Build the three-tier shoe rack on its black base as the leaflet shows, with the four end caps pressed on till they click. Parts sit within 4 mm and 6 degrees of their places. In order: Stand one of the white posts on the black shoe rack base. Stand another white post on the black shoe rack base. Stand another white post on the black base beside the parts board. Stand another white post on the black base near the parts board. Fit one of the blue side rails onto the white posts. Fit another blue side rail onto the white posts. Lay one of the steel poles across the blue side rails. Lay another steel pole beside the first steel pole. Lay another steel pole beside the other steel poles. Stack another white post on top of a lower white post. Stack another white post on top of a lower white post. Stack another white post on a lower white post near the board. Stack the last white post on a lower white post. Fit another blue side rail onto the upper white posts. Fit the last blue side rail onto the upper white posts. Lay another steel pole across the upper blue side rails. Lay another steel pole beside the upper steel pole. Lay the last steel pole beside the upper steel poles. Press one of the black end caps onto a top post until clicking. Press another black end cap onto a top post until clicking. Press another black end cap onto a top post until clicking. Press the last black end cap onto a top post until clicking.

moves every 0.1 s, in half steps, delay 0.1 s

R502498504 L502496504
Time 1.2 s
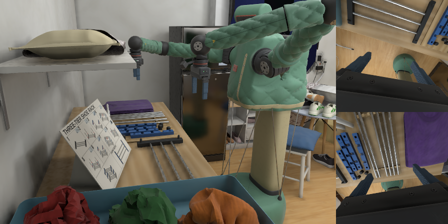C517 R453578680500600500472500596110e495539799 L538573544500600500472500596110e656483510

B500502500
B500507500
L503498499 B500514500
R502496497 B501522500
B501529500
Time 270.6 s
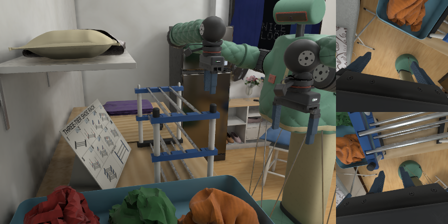C517 R541557497497600498472501596042e516512624 L590573426500600500460500592110e715502413

R495526606498488503500e478520596
R494528608497488505500e482524594
R494530605497488505500e486528592
R494530605498488503500e489530597
R494532605498488503500e493532599
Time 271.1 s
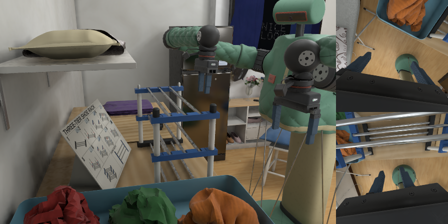C517 R539565525493600494461503592042e512517654 L590573426500600500460500592110e716502413

R493532602497490505500e498532598
R494532605497490505500e504532600
R493532602498488503500e509532601
R492530604499488504500
R492532604498488506500
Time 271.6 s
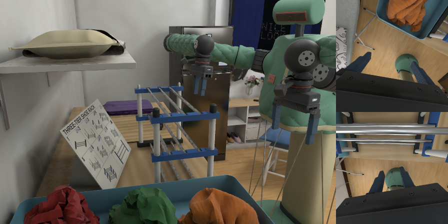C517 R537574553490599490451504587042e514524684 L590573426500600500460500592110e716502413

R491534601498488506500
R489534601498488506500
R484534601497490505500e541532610
R481538599497490505500e547532612
R473542593498488506500
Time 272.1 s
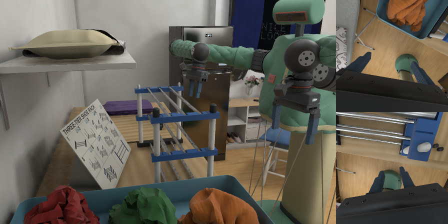C517 R534583577486598487442503582042e522532709 L590573426500600500460500592110e715502413

R465548590500488507500
R456552582498490506500
R448556576498490506500
R442558567499490504500e546528561
R437562564499492504500
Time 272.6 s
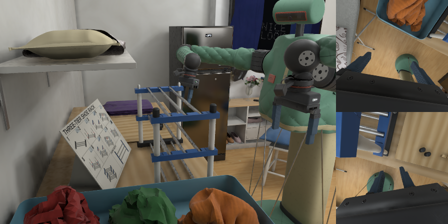C517 R522599602482597483433500574042e540544739 L590573426500600500460500592110e715502413

R436560558
R435562560
R434560557
R434560557
R442554550
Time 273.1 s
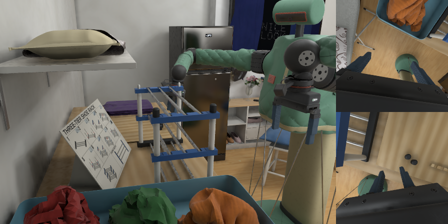C517 R504616618481597482431500573042e549551749 L590573426500600500460500592110e715503413

R452544542e509506508
R467530531e503502502
R480514518e500506500
R492506509
hold
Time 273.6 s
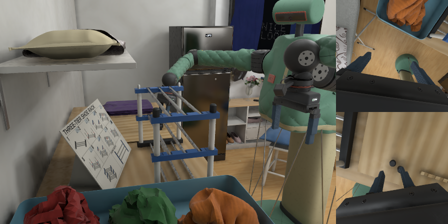C517 R495625626481597482431500573042e552552751 L590573426500600500460500592110e715502413

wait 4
R502498501
R502500501
hold
R502498501
hold
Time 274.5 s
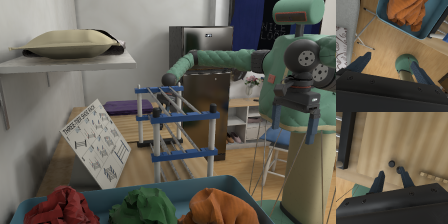C517 R494626626481597483431500573042e552553751 L590573426500600500460500592110e715502413

hold
R497508498
R491520492
R486534485
R484544484
R490542490
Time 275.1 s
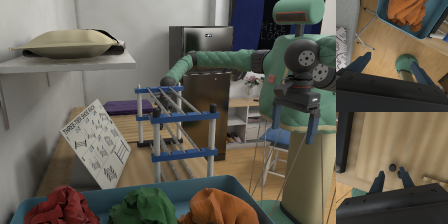C517 R492632623481597483431500573042e549555749 L590573426500600500460500592110e715502413

R498536499
R503528502
R503522502
R502512501
hold
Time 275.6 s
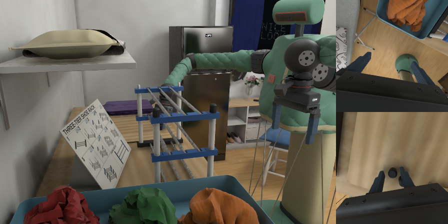C517 R491641622481597482431500573042e547559746 L590573426500600500460500592110e715502413

hold
R501498503500500500460
R501498503500500500460
R501498503500500500460
R502498501500500500464
hold
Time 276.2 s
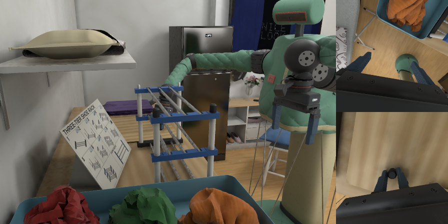C517 R491641622481597483431500573023e547559746 L590573426500600500460500592110e715502413

hold
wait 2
R501486503
R502472501e495486497
R497452493
R493436485500502500500
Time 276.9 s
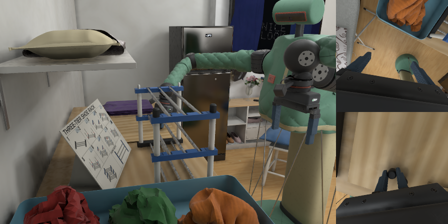C517 R491638622481597483431500573023e547557746 L590573426500600500460500592110e715502413

R487422477498508499500
R482412466498518499500
R478410461500526500500
R478412458501530498500e455466449
R476410454500534500500
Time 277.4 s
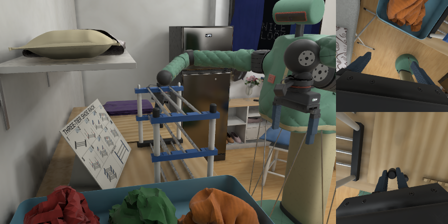C517 R486618615480597485441500580023e542551741 L590573426500600500460500592110e715502413

R474410453500534500500
R474412453499534502500
R476414454499532502500
R474414453501526503500e461460437
R475416451502518501500e461460432
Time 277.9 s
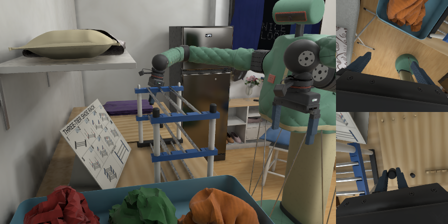C517 R478592600476597492471500596023e529539724 L590573426500600500460500592110e715502413

R476414450500510500500e466462436
R473410448e469462435
R475412449
R477414445
R477422448499500502500
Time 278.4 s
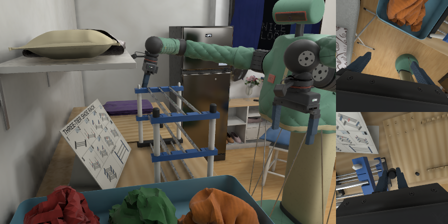C517 R472572587475597494477500597023e523530711 L590573426500600500460500592110e716502413

R482438459
R488456472
R493472485
R499488494
R500494500
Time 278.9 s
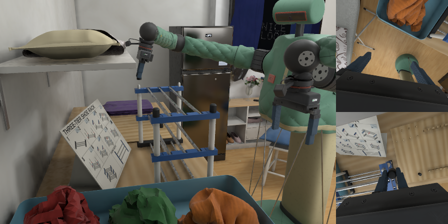C517 R467557577475597494477500597023e519523700 L590573426500600500460500592110e716502413

hold
hold
hold
R502498497
R503500488
R504502476
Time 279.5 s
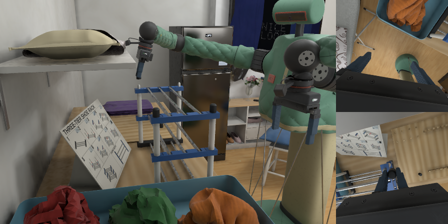C517 R467557576475597494477500597023e519523699 L590573426500600500460500592110e716502413

R504508469
R504514473
R503520485500500500500
R503520495e494506484
R502520501
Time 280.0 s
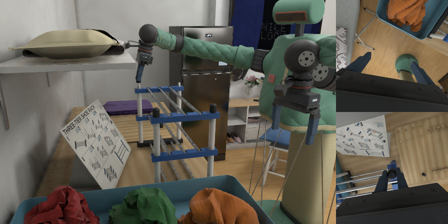C517 R467561569475597494477500597023e517524693 L590573426500600500460500592110e716502413

R502518504
R502522504
R502522501
R500520500
R499518502
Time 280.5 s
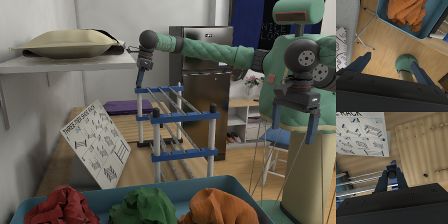C517 R467567569475597494477500597023e516527693 L590573426500600500460500592110e716502413

R499522502
hold
R498522503501500498500
R498516503
R501510503
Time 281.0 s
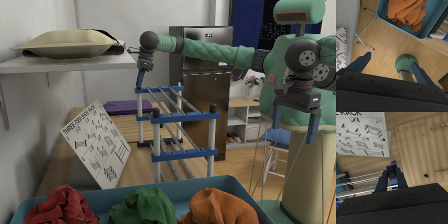C517 R467567569474596494477500597023e516527693 L590572426500600500460500592110e715502413

hold
hold
hold
R502502504
R502494504
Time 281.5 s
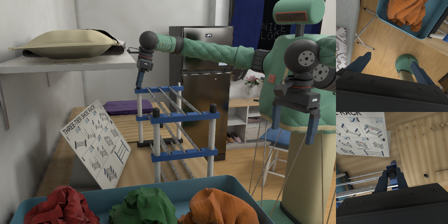C517 R467567569474597494477500597023e516527693 L590573426500600500460500592110e715502413

R502492504
R503488502
hold
hold
R502494504
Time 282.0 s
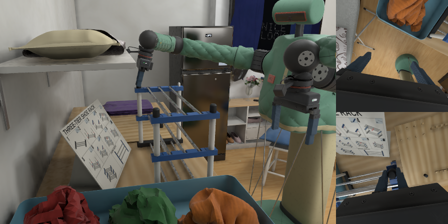C517 R467566568475597494477500597023e516526693 L590573426500600500460500592110e716502413

hold
hold
hold
hold
R502500504
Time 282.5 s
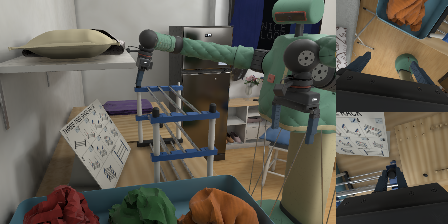C517 R467566569475597494477500597023e516526693 L590573426500600500460500592110e716502413

R502504504
R502504504
R501504503500500500519
hold
hold
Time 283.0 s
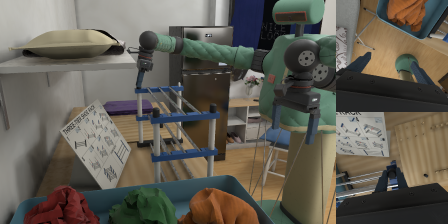C517 R467567569475597494477500597037e516527693 L590573426500600500460500592110e716502413

R503498502
hold
hold
hold
R501486503
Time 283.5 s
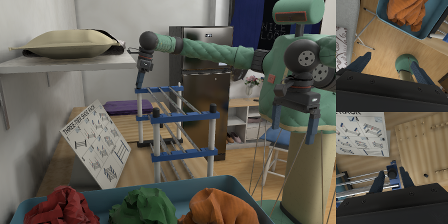C517 R467568569475597495477500597042e516527693 L590573426500600500460500592110e716502413

R502474504
R509464511
R518460520
R528466536501500498500
R538480555499500497500
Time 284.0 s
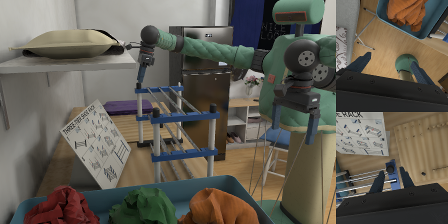C517 R470560571475597495477500597042e517524695 L590573426500600500460500592110e716502413

R542506570501500496500
R539530578501500491500e521518558
R533552579502500489500
R532566578501500491500
R530576574501500491500
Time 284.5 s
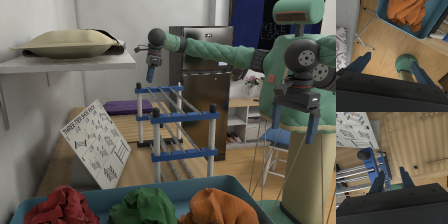C517 R480567590481598496477500597042e524527711 L590572426500600500460500592110e716502413

R529578571504500491500
R527582567504500491500
R525584566501500491500e526538547
R526582564501500491500e527536545
R527584567501500491500e530534545
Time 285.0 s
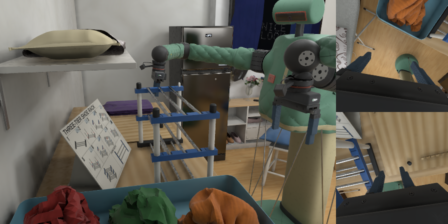C517 R488592610490599498477500597042e534540731 L590573426500600500460500592110e716502413

R525584563501500491500
R525586566502500489500
R525584563502500489500
R525584563503500492500
R520574555502500494500
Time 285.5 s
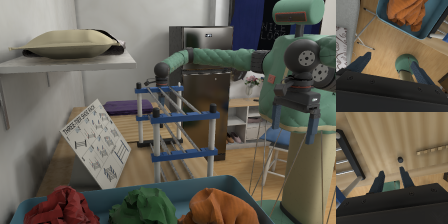C517 R494616626498600500477500597042e544549743 L590573426500600500460500592110e716502413

R517558546e521518522
R513538531e514510515
R511524520e507506507
R505512511
hold
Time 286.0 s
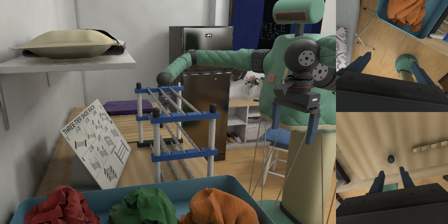C517 R497626634500600500477500597042e548552748 L590573426500600500460500592110e715502413

hold
hold
R497504501
R491512499
R485526497
R481536496
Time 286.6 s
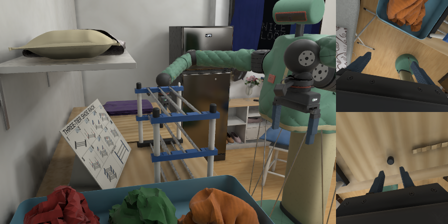C517 R496628633500600500477500597042e547553747 L590573426500600500460500592110e715502413

R482538498
R491532499500500500500
R497528501
R501526503
R501522503
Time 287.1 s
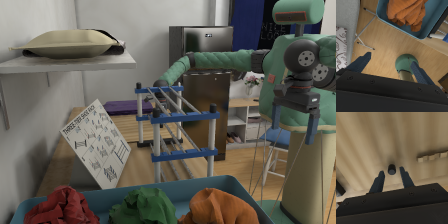C517 R492637632500600500477500597042e545556744 L590573426500600500460500592110e715502413

R502516501
R502508501
hold
hold
R502498501500500500460
R502498501500500500460
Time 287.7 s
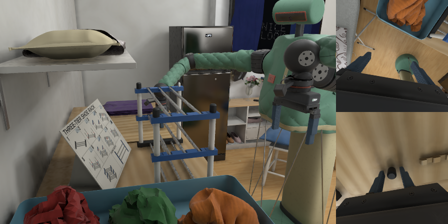C517 R492642632500600500477500597042e545558744 L590573426500600500460500592110e715502413

R502498501500500500460
R501498503500500500468
hold
hold
R502498501
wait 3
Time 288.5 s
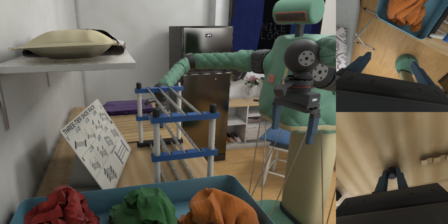C517 R492642632500600500477500597023e545558744 L590573426500600500460500592110e715502413

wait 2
R502488501
R502474501
R505456496e495484497
R510436490e491478492
R515418479e488472489
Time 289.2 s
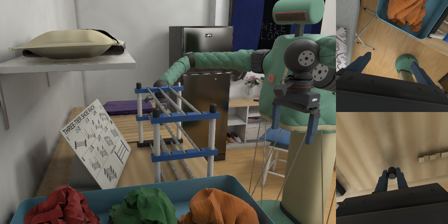C517 R493633631500600500477500597023e545555744 L590573426500600500460500592110e716502413

R520410468e482470483
R524408461
R525406456
R527410458
R529410454
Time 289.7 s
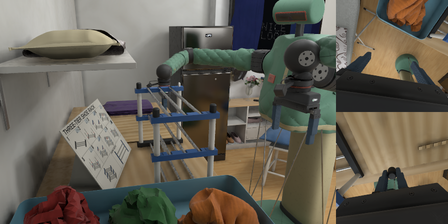C517 R499609620500600500477500597023e540547739 L590573426500600500460500592110e715502413

R529410454e472464464
R529410454
R530410453
R530414453
R528412452e471458454
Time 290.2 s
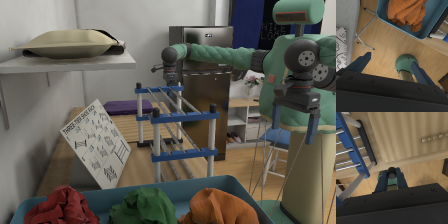C517 R506587608500600500477499597023e535539732 L590573426500600500460500592110e715502413

R527414453
R529410450
R530420453
R526430455
R523442463e482466456
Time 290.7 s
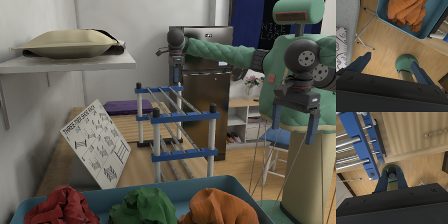C517 R514563593500600501477499597023e527526717 L590573426500600500460500592110e715502413

R515460474
R509476487
R505488496
hold
hold
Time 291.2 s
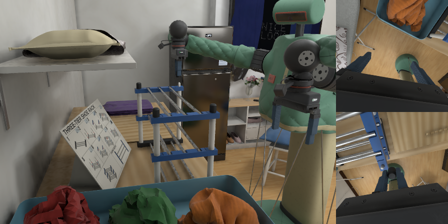C517 R516557589500600500477500597023e526521713 L590573426500600500460500592110e715502413

hold
hold
R503498495
R505498486
R505502475499500502500
R505508467
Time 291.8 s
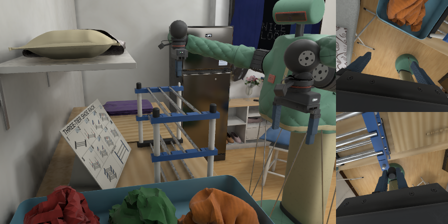C517 R516557587500600500477500597023e525521711 L590573426500600500460500592110e716502413

R506514473
R505518482
R503520495
R502522501
R502520504
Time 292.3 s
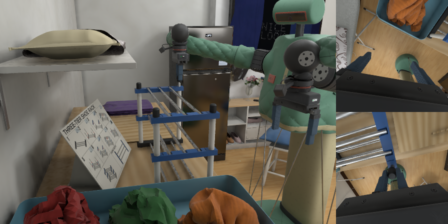C517 R517562580499600500477500597023e522523706 L590573426500600500460500592110e715502413

R503522502e495512497
R502522501e496508495
R501520503
R502518504
R502522504
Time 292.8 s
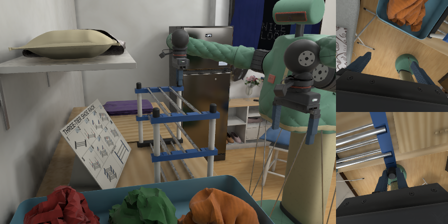C517 R517568580499600500477500597023e522525706 L590573426500600500460500592110e716502413

R501522503
hold
R501514503
R501508503
hold
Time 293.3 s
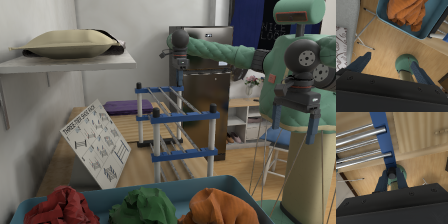C517 R517568580499600500477500597023e522525706 L590573426500600500460500592110e715502413

R502506504
hold
hold
R502500504
R502494504
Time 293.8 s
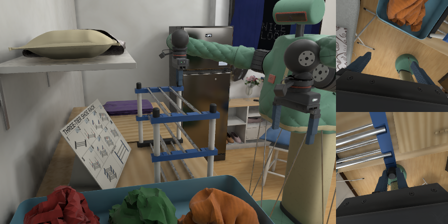C517 R517568580499600500477500597023e522525706 L590573426500600500460500592110e715502413

R503490502
R503488502
hold
R502494504
hold
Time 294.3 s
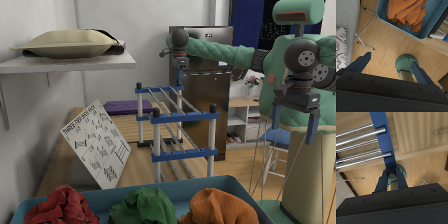C517 R517567580500600500477500597023e522525706 L590573426500600500460500592110e716502413

hold
hold
hold
R502500501
R502502501
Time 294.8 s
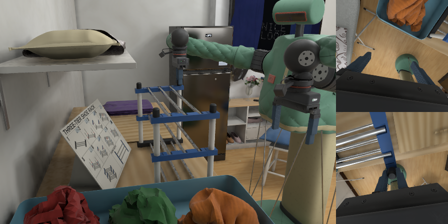C517 R517567580500600500477500597023e522525706 L590573426500600500460500592110e716502413

R502504504
R502504504500500500519
hold
hold
hold
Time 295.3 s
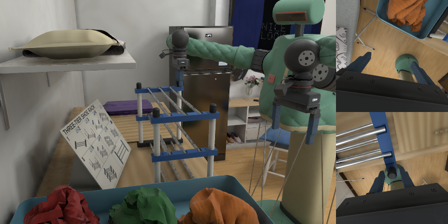C517 R517568580499600500477500597042e522525706 L590573426500600500460500592110e716502413

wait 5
R502498504
hold
hold
R501486503
R502474504
R513464506
R525460513e505478503
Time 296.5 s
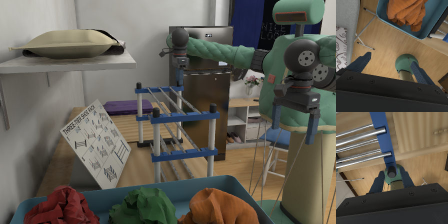C517 R517566581499600500477500597042e522524706 L590573426500600500460500592110e716502413

R547458527
R567458541
R581462551
R584466555e523486540
R577474550498500499500e524486536
